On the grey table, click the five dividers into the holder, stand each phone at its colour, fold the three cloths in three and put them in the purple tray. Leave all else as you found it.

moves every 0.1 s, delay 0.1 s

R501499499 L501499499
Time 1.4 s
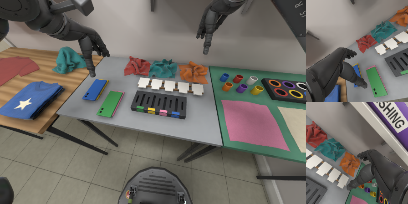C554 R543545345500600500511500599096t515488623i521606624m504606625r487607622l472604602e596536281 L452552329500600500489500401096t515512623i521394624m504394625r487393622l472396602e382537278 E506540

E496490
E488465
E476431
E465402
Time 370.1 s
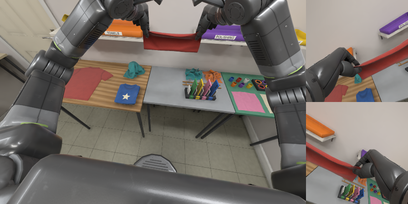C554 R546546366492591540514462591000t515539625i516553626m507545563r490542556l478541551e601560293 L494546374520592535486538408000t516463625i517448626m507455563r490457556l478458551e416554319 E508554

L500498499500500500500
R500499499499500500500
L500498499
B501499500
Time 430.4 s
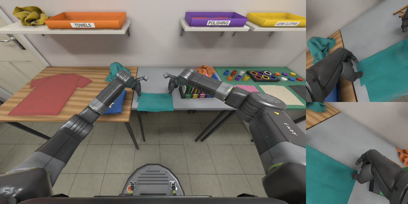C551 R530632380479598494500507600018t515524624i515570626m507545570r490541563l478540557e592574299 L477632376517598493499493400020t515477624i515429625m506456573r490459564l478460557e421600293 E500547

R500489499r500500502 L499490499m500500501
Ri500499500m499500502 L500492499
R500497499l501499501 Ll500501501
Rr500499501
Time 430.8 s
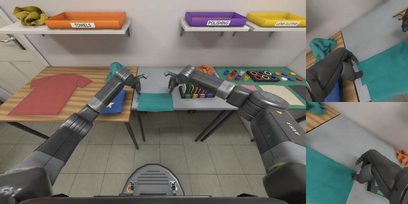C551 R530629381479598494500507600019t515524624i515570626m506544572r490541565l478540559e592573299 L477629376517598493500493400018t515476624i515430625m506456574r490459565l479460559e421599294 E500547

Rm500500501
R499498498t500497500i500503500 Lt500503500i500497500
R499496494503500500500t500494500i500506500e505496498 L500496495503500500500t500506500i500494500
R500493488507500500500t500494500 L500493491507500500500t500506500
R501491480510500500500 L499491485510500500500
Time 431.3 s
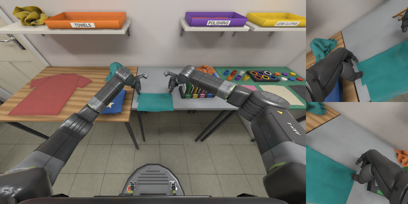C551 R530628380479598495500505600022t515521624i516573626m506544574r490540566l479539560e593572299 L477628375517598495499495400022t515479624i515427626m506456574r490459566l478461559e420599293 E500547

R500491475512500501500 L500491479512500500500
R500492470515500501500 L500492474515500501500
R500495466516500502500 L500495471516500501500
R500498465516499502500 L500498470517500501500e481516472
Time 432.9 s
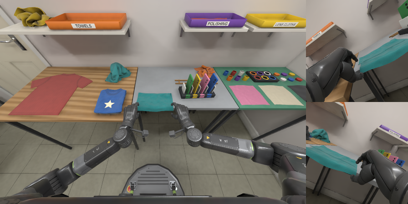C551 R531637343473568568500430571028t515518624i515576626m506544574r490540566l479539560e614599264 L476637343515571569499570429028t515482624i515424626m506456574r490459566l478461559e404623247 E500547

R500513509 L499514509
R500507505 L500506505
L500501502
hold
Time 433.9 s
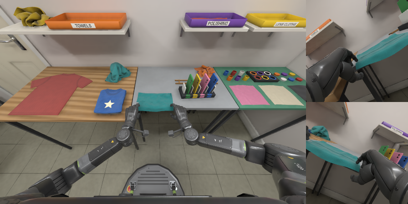C551 R531643346473568568500429571028t515518624i515576626m506544574r490540566l479539560e611602264 L476643347515570570499571429028t515482624i515424626m506456574r490459566l478461559e406624247 E500547

hold
hold
hold
R500500506 L500500506
R500500511e496499508 L500500512
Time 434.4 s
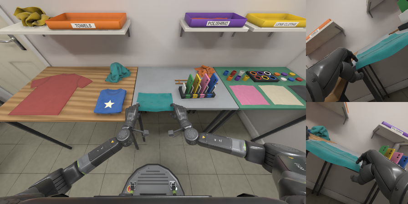C551 R531643347472568568500429571028t515518624i515576626m506544574r490540566l479539560e611602264 L476643347515570570499571429028t515482624i515424626m506456574r490459566l478461559e406624247 E500547

R500499514e496498509 L499499514
R499499512e496499507 L499498512
R500498507 L500498507
hold
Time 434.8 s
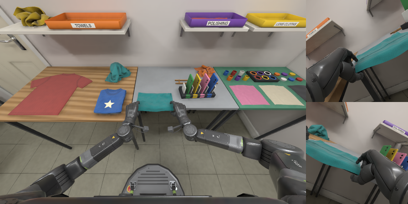C551 R531643352472568568500429571028t515518624i515576626m506544574r490540566l479539560e610601267 L475643352514570570499571429028t515482624i515424626m506456574r490459566l478461559e407624251 E500547

L500499500
hold
R499500500
hold
R499498499t500506500i499495500 L500498499t500494500i500505500
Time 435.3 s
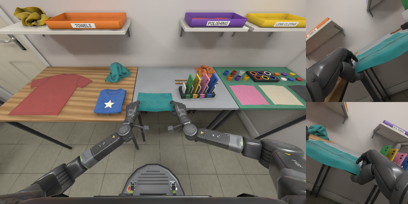C551 R531643352473568568500429571028t515518624i515576626m506544574r490540566l479539560e610601267 L476643353515570570499571429028t515482624i515424626m506456574r490459566l478461559e407624251 E500547

R500496498 L500496498
R500494497i500494500 L500494497i500505500
R500493497t500504500i500494500 L500493497t500496500i500505500
R500494498t500504500i500494500 L499494497t500496500i500505500
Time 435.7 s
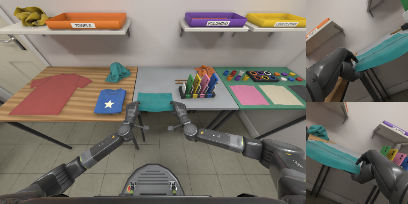C551 R531642352472568568500430571020t515523624i515572626m506544574r490540566l479539560e610601267 L476642352515570570500571429020t515477624i515428626m506456574r490459566l478461559e407624251 E500547

R500495498i500494500 L499495497t500496500i500505500
R500495497t500504500i500494500 L500496497t500496500i500506500
R500496497t500504500i500494500 L500497497t500496500i500505500
R500498497t500504500i501493500 L499498497t500496500i500506500
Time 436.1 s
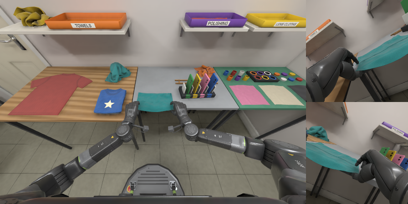C551 R531640351473568568500429571013t515527624i515564626m506544574r490540566l479539560e611600267 L476640351515570570500571429013t515473624i515434626m506456574r490459566l478461559e406623251 E500547

R499499496t500504500i501493500 L499499497t499496500i500506500
R499499496t500504500i501493500 L500499497t500496500i501506500
Rt500504500i501493499 L500500497t500496500i501506500
R500500498t500504500i501493499 L500500497t500495500i501506500
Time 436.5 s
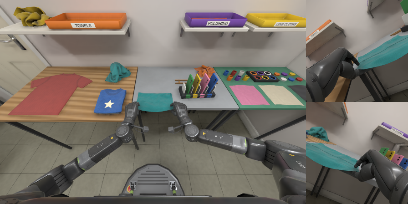C551 R531639349472568568500430571004t515532624i516556626m506544574r490540566l479539560e611600266 L476639350515570570499571429004t515468624i516441626m506456574r490459566l478461559e406623250 E500547

R500501497t500504500i501494499 L500500497t500495500i501506500
Rt500505500 L500500498t500495500i501506499
R500500499t500505500i501496499 Lt500495500i501507498
Rt500507500i500496499 Lt500495500
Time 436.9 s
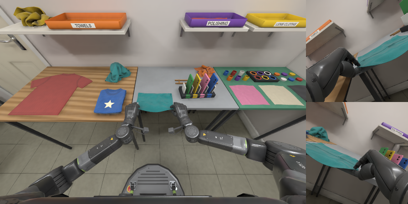C551 R531640348472568568500429571000t515535625i517551626m506544574r490540566l479539560e612600265 L476640349515570570499571429000t515463625i517448626m506456574r490459566l478461559e406623249 E500547

Rt500507500 L500500500t500493500
Rt500509499i500499500 Li500502499
Rt501507498i501495499 Lt501491497i501507498
Rt501512496i502489497m500499499r500501498l500500498 Lt502486495i502513496m500501497r500500497l501499498
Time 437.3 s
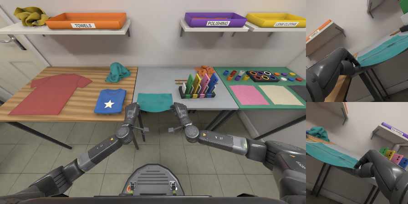C551 R531640348472568568500429571000t515538626i516553626m506544574r490540566l479539560e612600265 L476640349515570570499571429000t515461626i517448626m506456574r490459566l478461559e406624249 E500547

Rt502516494i503484494m500500497r500500497l501500497 Lt502484493i503517493m500500497
Rt502517494i503484494r500500497 Lm500500497r500500497l501499497
Rm500500497r500500497l501501497 Lt501481494i501515494m500500497r500500497
Rt501519494i499485494m500500497r500500497 Lm500500497l500500498
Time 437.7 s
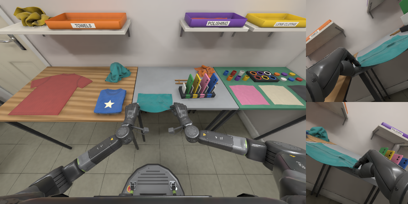C551 R531640348472568568500429571000t515539625i522549625m506544571r490540563l479539557e612600265 L476640349515570570499571429000t514462625i520453624m506456570r490459562l479460557e406624249 E500547

Rm500500497r500500497l500500498 Lm500500497r500500497l500500498
Rm500500497r500500497l500500498 Li496509496m500500497l500500498
Rm500500497l500500498 Lm500500497r500499497l500499498
Rm500500497r500501497l500501498 Lm500500497l500499498
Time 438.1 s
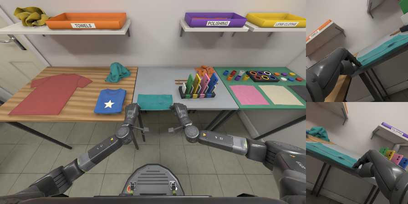C551 R531640348472568568500430571000t512542625i523547625m506544567r490540559l479540554e612600265 L476640349515570570499571429000t510453623i524456623m506456567r490459559l479460554e406624249 E500547

Rt504512497i496492497m500500497l500501498 L499499500m500500497r500499498l500499498
R499492500498501499500t504510497i496494497m500500499r500502499l500501499 L499492500498500500500r500499498l500499498
R499483500496502499500i497493497m500500501r500501501l500500501 L499484500495500500500m500499498
R499478501494501499500t507511497i500491496m500500502 L499479501493500500500r499499499e492491516
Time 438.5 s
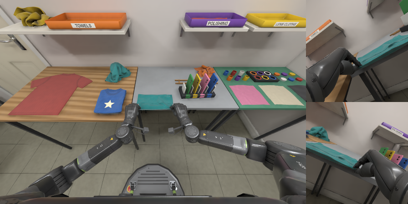C551 R531639348473569567500430572000t509542625i519549625m506544564r490541557l478541552e612600266 L476639349515571569499570429000t510453623i524456623m506456564r490458557l478459552e405623250 E500547

R500479502493501498500t508512497i501490496 L500478502493500499500e492490518
R500478503494501498500t508514496i502489495 L500479503494500499500
R499478504494501499500t508515496i502488495m500500499r499501499l500501499e503484511 L499479504494501499500
R499485502t508516495i502487494m500501498 L499485502
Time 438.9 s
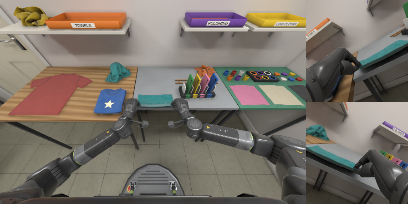C551 R531630349476575561500437578000t508542625i518548625m506544566r490542558l478541553e614594269 L476630349515577562500563422000t510453623i524456623m506455563r490458556l478458551e403619256 E500547

R500494501t507517495r500501498l500501498
Rm500501498
hold
hold
hold
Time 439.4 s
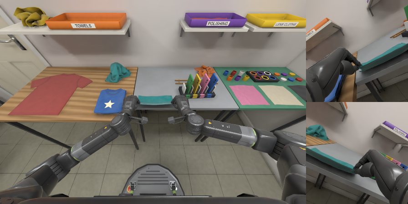C551 R531627350476577559501439580000t507541625i517547624m506545563r490543556l478542551e614592271 L476627350516579560500560420000t510453623i524456623m506455563r490458556l478458551e402618259 E500547

R500493501498500500500 L499493502498500500500
R500486502496500499500 L499487503496500500500
R500480504494500499500 L499480504494500500500
R500476505492501499500 L499476505492500500500
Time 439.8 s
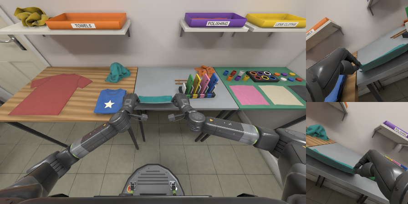C551 R531623350477580556500443582000t507541625i517547624m506545563r490543556l478542551e614590272 L476624351516581556500557418000t510453623i524456623m506455563r490458556l478458551e402617261 E500547

R500471506491501499500 L499471506491500500500
R500470507490500499500e501474516 L499469507490500499500
R500468507490500499500 L499468507489501499500
R500468506490501498500 L499468506490501500500e503479530
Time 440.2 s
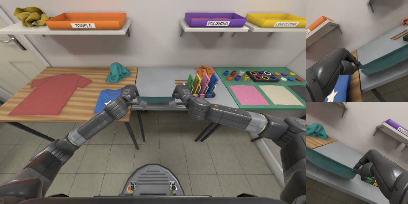C551 R531612353478587545500454589000t507541625i518547624m506545563r490543556l478542551e615581277 L476612353517588545500545411000t510453623i524456623m506455563r490458556l478458551e403611271 E500547

R500468503490500499500 L499468504490500500500
R500468501490500499500 L499469501491500500500
R501468498491500499500 L499468498492500500500
R500468496492500500500 L499468496492500500500
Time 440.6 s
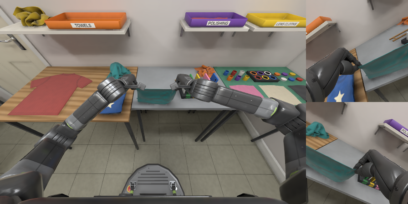C551 R531597353479593530500469595000t507541625i518547624m506545563r490543556l478542551e614569284 L476597354517594530499531405000t510453623i524456623m506455563r490458556l478458551e406601285 E500547

R500469495492500500500e498478507 L499468494492500500500
R500469494492500500500e497478507 L499469494492500500500
R500470493493500500500e497480506 L499470493493500500500
R500472491493500500500 L500472491493500500500
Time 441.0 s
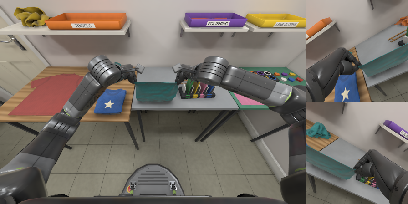C551 R531586351479596521500479598000t507541625i518546624m506545563r490543556l478542551e613562286 L476586351517596520500521402000t510453623i524456623m506455563r490458556l478458551e410595292 E500547

R500477488493500500500 L499476489493500500500e501477514
R500482486494500499500 L499482486494500500500e494476510
R500488486495500499500 L499489486495500500500e492481506
R500493488496500500500 L499494487496500500500e494488503
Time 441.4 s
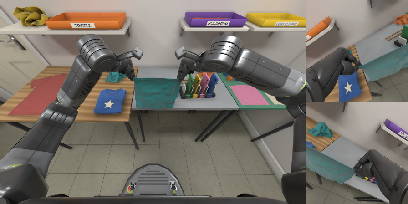C551 R531577346480597511500488599000t507541625i518546624m506545563r490543556l478542551e612556288 L476577346517598511499512401000t510452623i524456623m506455563r490458556l478458551e411585298 E500547

R501497492 L499496492
hold
hold
hold
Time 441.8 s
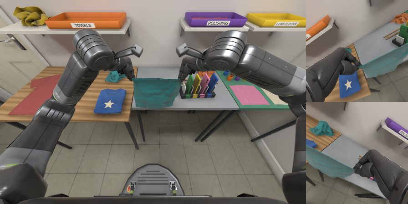C551 R531576343479597509500491600000t507541625i518546624m506545563r490543556l478542551e612555288 L476576344517598508500509400000t510452623i524456623m506455563r490458556l478458551e409582299 E500547

hold
L499500499
hold
hold
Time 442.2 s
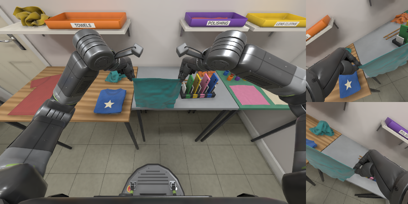C551 R531576343479597509500491600000t507541625i518546624m506545563r490543556l478542551e612555288 L476576343517598508500509400000t510452623i524456623m506455563r490458556l478458551e409582299 E500547

hold
hold
hold
hold
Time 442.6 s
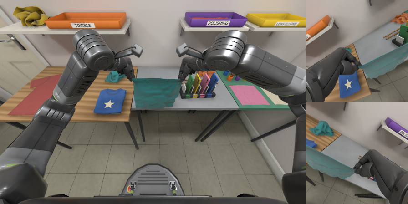C551 R531576343479597509500491600000t507541625i518546624m506545563r490543556l478542551e612555288 L476576343517598508500509400000t510452623i524456623m506455563r490458556l478458551e409582299 E500547

hold
hold
hold
hold
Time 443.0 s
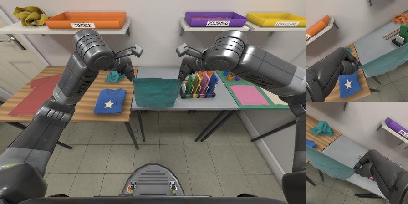C551 R531576343479597509500491600000t507541625i518546624m506545563r490543556l478542551e612555288 L476576343517598508500509400000t510452623i524456623m506455563r490458556l478458551e409582299 E500547

hold
hold
hold
hold
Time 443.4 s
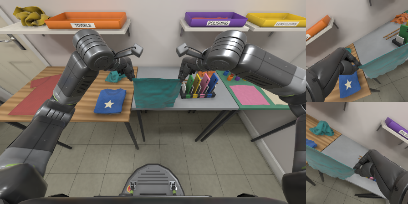C551 R531576343479597509500491600000t507541625i518546624m506545563r490543556l478542551e612555288 L476576343517598508500509400000t510452623i524456623m506455563r490458556l478458551e409582299 E500547

hold
hold
hold
R500505499 L499505499e495501497
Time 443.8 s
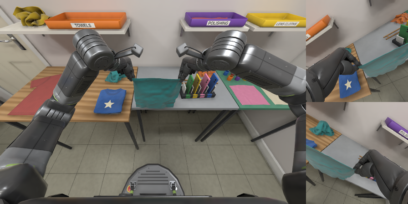C551 R531576343479597509500491600000t507541625i518546624m506545563r490543556l478542551e612555288 L476576343517598508500509400000t510452623i524456623m506455563r490458556l478458551e409582299 E500547

R500510499 L499511499e490501494
R500516498 L499517499e487502492
R500520498 L499521498e489507491
R500525499 L499525498e492513489
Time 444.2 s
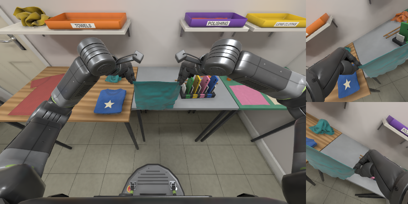C551 R531582343479597509500491600000t507541625i518546624m506545563r490543556l478542551e613558287 L476582343517598508500509400000t510452623i524456623m506455563r490458556l478458551e405583297 E500547

R500527499499500500500 L499527499499500499500e493515488
R500528499498500500500 L499528499498500499500
R500528500498500500500 L499529500498500500500
R500528501497500500500 L499528502497500500500
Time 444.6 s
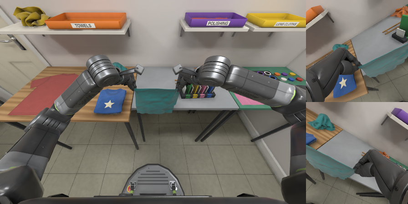C551 R531592343479598507500493600000t507541625i518546624m506545563r490543556l478542551e614562286 L476592343518598506500507400000t510452623i524456623m506455563r490458556l478458551e404588293 E500547

R500528503497500500500 L499528503497500500500
R500525507497500500500 L499526506497500500500
R500523511497500500500 L499524511497500500500
R500521516497500500500 L499521516498500500500
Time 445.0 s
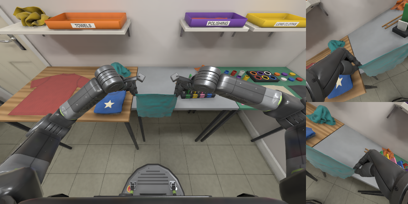C551 R531604345479598502500498600000t507541625i518546624m506545563r490543556l478542551e613567286 L476604345517598501500501400000t510452623i524456623m506455563r490458556l478458551e403593290 E500547

R501520520498500499500 L499519519498500500500
R501518521498501499500e492504507 L499519521498500500500
R500517521498500500500e491503507 L499519521498500500500e510508501
R500517521 L499518521499500500500e510507502
